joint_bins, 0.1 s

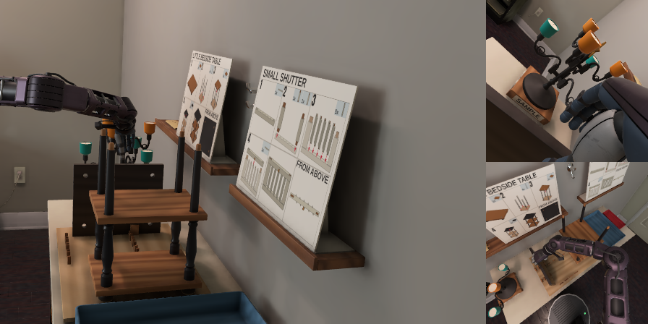R joints 100 51 -111 91 137 -45 -69, 521 -126 303, 13 15 -98, 9 98 16, 41, tips 13 12 105, 17 66 106, 3 66 106, -10 67 102, -23 69 92. Torso joints 762. Base. Camera 264 -1847 707, 36 91 -23, 93 -35 9

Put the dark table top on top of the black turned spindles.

128 118 127 119 128 115 126 128 128 128 128 128 128 128 128 128 128 128 128 128 128 128 128 128 128 128 128
